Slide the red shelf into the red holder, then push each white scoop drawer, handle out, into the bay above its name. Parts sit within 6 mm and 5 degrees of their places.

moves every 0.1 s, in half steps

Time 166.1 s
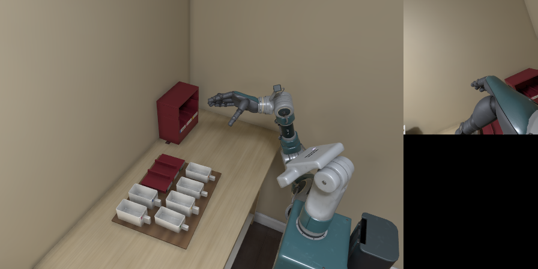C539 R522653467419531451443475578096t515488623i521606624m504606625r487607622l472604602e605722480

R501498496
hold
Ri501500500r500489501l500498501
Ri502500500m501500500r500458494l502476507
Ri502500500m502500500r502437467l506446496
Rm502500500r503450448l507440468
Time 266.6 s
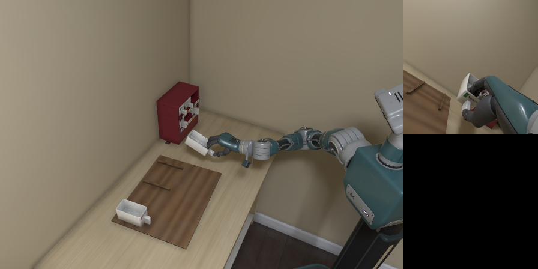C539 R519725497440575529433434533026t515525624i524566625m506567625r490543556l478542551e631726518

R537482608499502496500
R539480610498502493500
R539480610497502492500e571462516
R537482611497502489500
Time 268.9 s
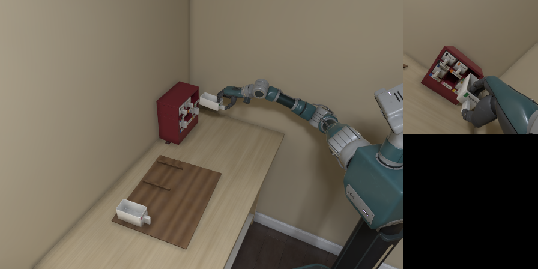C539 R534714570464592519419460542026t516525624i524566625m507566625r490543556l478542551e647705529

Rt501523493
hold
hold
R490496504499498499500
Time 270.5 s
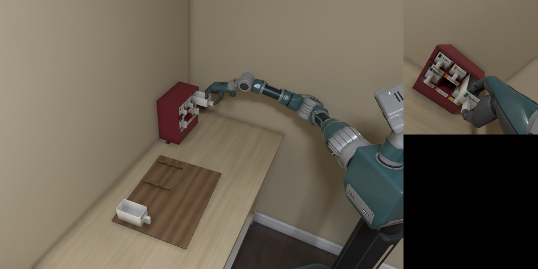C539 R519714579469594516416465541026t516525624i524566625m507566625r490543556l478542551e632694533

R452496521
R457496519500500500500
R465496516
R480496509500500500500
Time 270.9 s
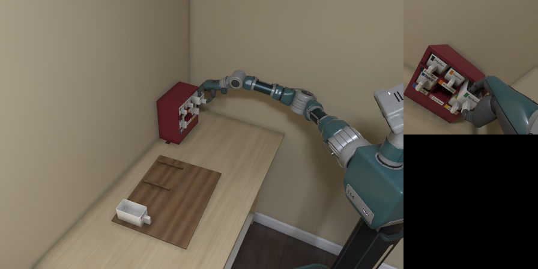C539 R510713583469594515415466541026t516525624i524566625m507566625r490543556l478542551e622686534

R496496501
hold
hold
hold
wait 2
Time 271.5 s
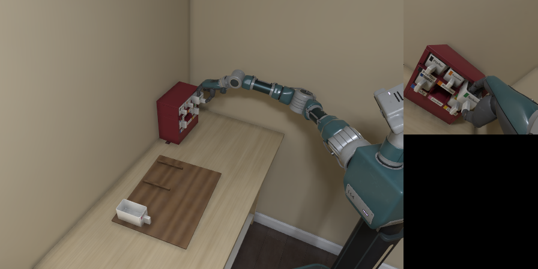C539 R509713584470594515415466541026t516525624i524566625m507566625r490543556l478542551e621685534

R506496494
R507494496
hold
hold
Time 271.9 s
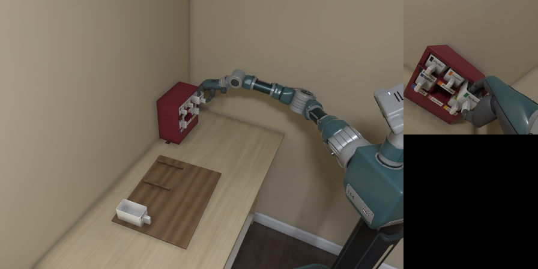C539 R510713583470594515415466541026t516525624i524566625m507566625r490543556l478542551e621685534

hold
R503498497t501518495i499492498m499493498
Rt500506499i500497500m500498500
R504498496t500499500i500501500m500501500
R504498496t500499500
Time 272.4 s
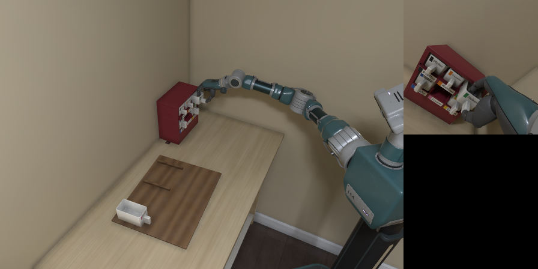C539 R510713583469594515415466541029t515523625i524567626m507567625r490543556l478542551e621685534

Rt500499500i500502500m500502500
Rt500498500i500502500m500502500
Rt500495500i500506500m500505500r500499501l500499501
Rm500505500r500499502
Rt500498500i500504500m500504500r500498506l501498505
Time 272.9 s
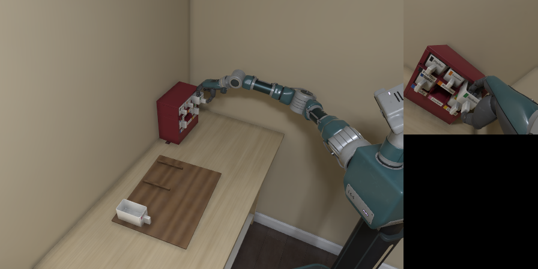C539 R510713583469594515416466541039t515519625i524572625m507572625r490542557l478541552e621685534

Rr500499504l501499504
Rt500501500l501498504
Rr500498503l501499503
Rr500498503
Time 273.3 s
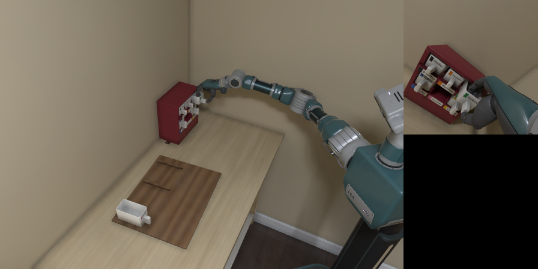C539 R510713583469594515416466541040t515519625i524574625m507574625r490540563l479538557e621685534

Rr500499503
R504494496r500500502l500500501
R508478494l500500501
R513462490r500501501
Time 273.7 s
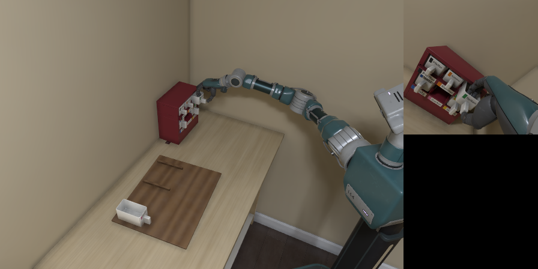C539 R510711583469594515416466541040t515519625i524574625m507574625r490539565l479538559e621685534

R518466487503500506500r500501501l500501501e517506503
R522480485507500513500e535524501
R532498484512502522500
R536504480513502532500
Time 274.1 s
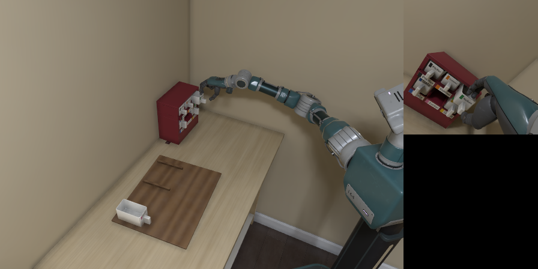C539 R515707581460589521420454540040t515519625i524574625m507574625r490540566l479539560e628691534

R539512477515502536500
R538512478516500535500
R532516481515500531500
R524522484512500525500
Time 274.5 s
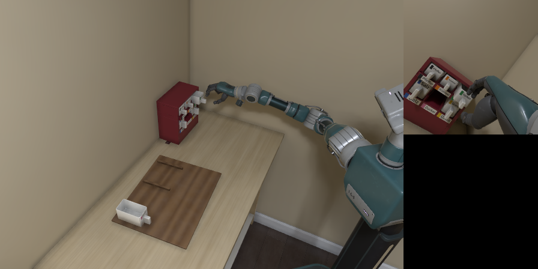C539 R521710578441575530433434534040t515519625i524574625m507574625r490540566l479539560e641707529

R514538488506500517500
R503554494503500508500
R489552503
R476540510
